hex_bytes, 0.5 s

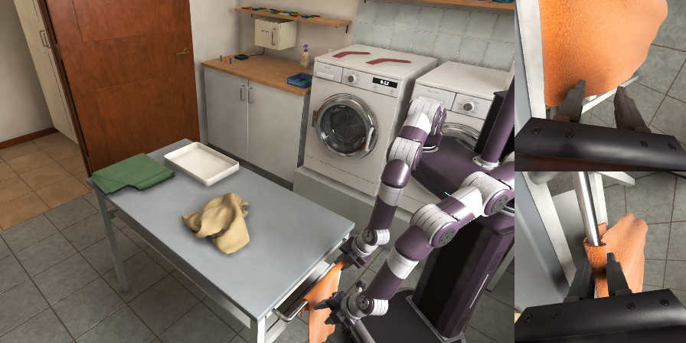R 328 967 900, -31 90 29, 68 43 -60, 22. L 238 999 714, -45 79 41, 60 61 -52, 45. Base. Camera 1727, 1 54 84, 100 -2 0

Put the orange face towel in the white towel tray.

800800800800800800CB881466D63F6277F27F6848800800800
